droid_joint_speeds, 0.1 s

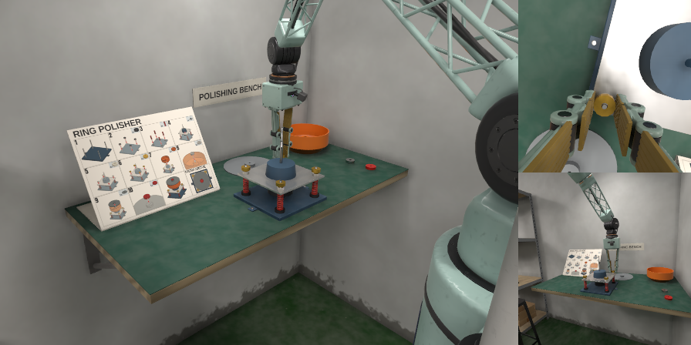R joints 23 56 81 0 42 150, 871 -360 125, 0 0 -100, -12 99 0, 28. Torso joints 227. Base. Camera -85 608 625, 68 -62 -39, -67 -74 1

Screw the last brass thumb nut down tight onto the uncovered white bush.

[0.00, 0.00, 0.00, 0.00, 0.00, 0.49, 0.78, 0.000, 0.000, 0.000, 0.00]
